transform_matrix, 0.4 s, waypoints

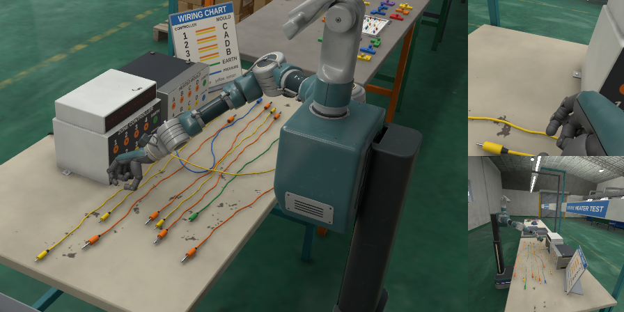R 631 -100 909, 4 47 -88, 99 -12 -1, 11, tips 17 29 106, 18 66 108, 6 43 74, -10 40 66, -22 39 59. Base. Camera -223 1110 1948, 33 -78 -53, -90 -43 7
matrix: 0.108 0.993 0.044 0.631 0.876 -0.116 0.469 -0.100 0.471 -0.012 -0.882 0.909; gripper: 0.011; thumb: 0.017 0.029 0.106; index: 0.018 0.066 0.108; middle: 0.006 0.043 0.074; ring: -0.010 0.040 0.066; little: -0.022 0.039 0.059
base: 0.000 0.000 0.000

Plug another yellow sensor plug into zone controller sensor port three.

matrix: -0.006 1.000 -0.022 0.639 0.882 0.016 0.471 -0.070 0.471 -0.016 -0.882 0.882; thumb: 0.018 0.029 0.106; index: 0.017 0.067 0.108; middle: 0.006 0.043 0.075; ring: -0.010 0.041 0.065; little: -0.021 0.039 0.059
